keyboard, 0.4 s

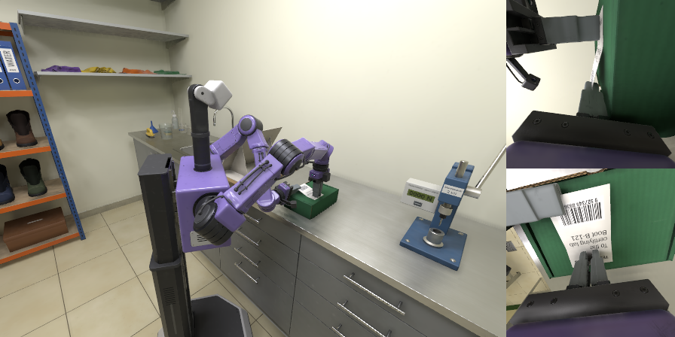R 304 495 926, 1 100 0, 73 0 68, 9. L 221 489 973, 75 1 66, -17 97 17, 0. Base. Camera 579, 1 37 93, 100 -2 0

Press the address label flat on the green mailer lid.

L> a7 r3 w8 i3 j2 z9
